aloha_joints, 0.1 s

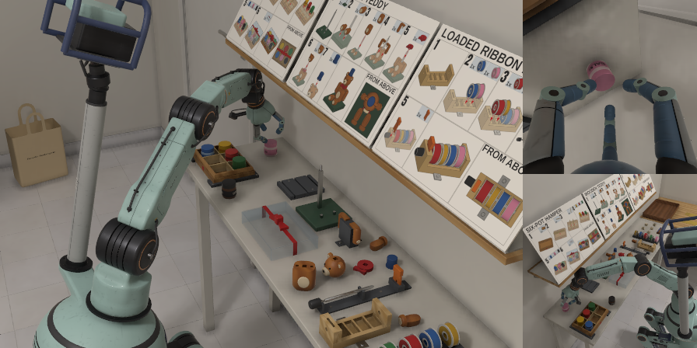R joints -37 34 54 -16 54 11, 628 405 84, 42 20 -89, 76 45 46, 45, tips 0 -31 146, 26 15 146, -27 15 147. Torso joints 8. Base. Camera -404 -1370 1065, 43 76 -48, 87 -49 0
[-0.650, 0.599, 0.938, -0.273, 0.940, 0.183, 0.32, 0.000, -0.031, 0.146, 0.026, 0.015, 0.146, -0.027, 0.015, 0.147, 0.008, 0.000, 0.000, 0.000]

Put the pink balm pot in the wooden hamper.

[-0.649, 0.614, 0.912, -0.266, 0.961, 0.177, 0.33, 0.000, -0.032, 0.146, 0.028, 0.016, 0.146, -0.028, 0.016, 0.147, 0.008, 0.000, 0.000, 0.000]
